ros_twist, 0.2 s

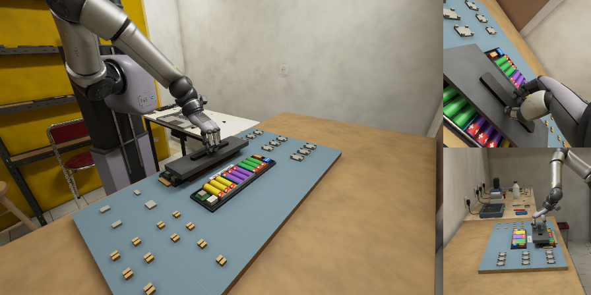R 460 -104 79, 0 0 -100, 96 -27 0, 16, tips 13 22 105, 18 50 105, 3 50 105, -11 50 102. Base. Camera 745 -580 350, -42 80 -44, 89 45 -4

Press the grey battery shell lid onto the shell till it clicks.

twist: {linear: {x: -0.070, y: 0.010, z: 0.001}, angular: {x: 0.02, y: -0.01, z: 0.02}}
gripper: {position: 0.001}
thumb: {thumb_x: 0.000, thumb_y: 0.000, thumb_z: 0.000}
index: {index_x: 0.000, index_y: 0.000, index_z: 0.000}
middle: {middle_x: 0.000, middle_y: 0.000, middle_z: 0.000}
ring: {ring_x: 0.000, ring_y: 0.000, ring_z: 0.000}
cmd_vel: {linear: {x: 0.000, y: 0.000}, angular: {z: 0.00}}
